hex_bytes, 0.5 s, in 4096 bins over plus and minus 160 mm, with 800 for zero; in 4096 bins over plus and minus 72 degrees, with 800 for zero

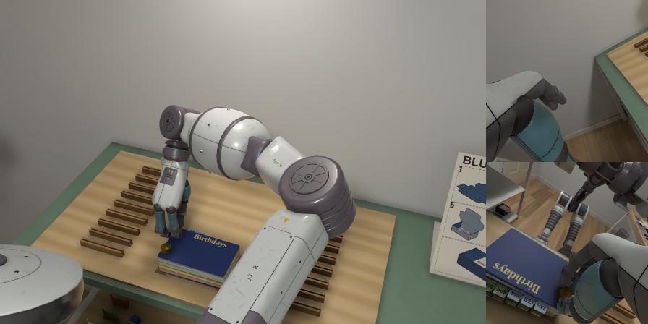R -157 897 919, 2 100 1, -37 1 -93, 13, tips 20 40 153, 34 75 154, 9 73 153. L -710 742 991, 0 100 0, -21 0 -98, 119, tips 21 13 152, 30 -130 154, 6 -130 154. Base. Camera 985, 0 61 80, 100 -1 0

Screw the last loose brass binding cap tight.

80C8048107F7806E54FF9800800800800800800800800800800800800800800800000800800800800800800800800800800800800
